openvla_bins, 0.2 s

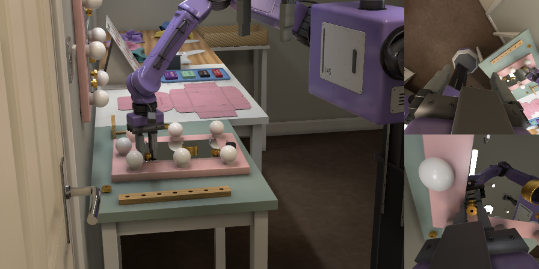R -156 56 1830, 2 95 31, 89 -16 43, 26. L 126 -206 1298, 2 95 31, -73 -20 65, 94. Base. Camera 662, -2 -95 -31

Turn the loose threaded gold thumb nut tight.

128 128 128 128 132 129 0 128 128 128 128 128 128 255 128 128 128
